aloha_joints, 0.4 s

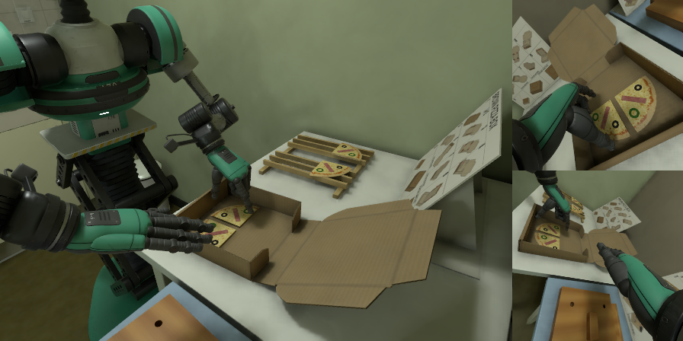R joints 69 45 -53 70 105 -71 -58, 598 -212 954, 5 17 -98, 33 93 18, 28, tips 56 104 74, 26 140 101, 5 153 102, -17 143 101, -40 124 84. L joints 30 24 -43 116 5 -94 54, 472 78 852, 0 0 -100, -99 -13 0, 69, tips 15 10 124, 16 -104 124, 6 -44 74, -10 -41 66, -21 -39 60. Torso joints 259. Base. Camera 968 -350 1317, -60 62 -50, 74 67 -4
[0.528, 0.416, -0.757, 2.031, 0.086, -1.640, 0.945, 0.71, 0.015, 0.010, 0.124, 0.016, -0.104, 0.124, 0.006, -0.044, 0.074, -0.010, -0.041, 0.066, -0.021, -0.039, 0.060, 1.199, 0.789, -0.917, 1.214, 1.836, -1.247, -1.005, 0.29, 0.056, 0.104, 0.074, 0.026, 0.140, 0.101, 0.005, 0.153, 0.102, -0.017, 0.143, 0.101, -0.040, 0.124, 0.084, 0.259, 0.000, 0.000, 0.000]

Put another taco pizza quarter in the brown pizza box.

[0.559, 0.516, -0.613, 2.083, 0.238, -1.667, 0.851, 0.71, 0.015, 0.010, 0.125, 0.016, -0.104, 0.124, 0.006, -0.044, 0.074, -0.010, -0.041, 0.066, -0.021, -0.039, 0.060, 1.198, 0.788, -0.918, 1.214, 1.835, -1.245, -1.005, 0.29, 0.056, 0.104, 0.074, 0.027, 0.143, 0.097, 0.005, 0.153, 0.102, -0.017, 0.145, 0.097, -0.041, 0.125, 0.083, 0.259, 0.000, 0.000, 0.000]
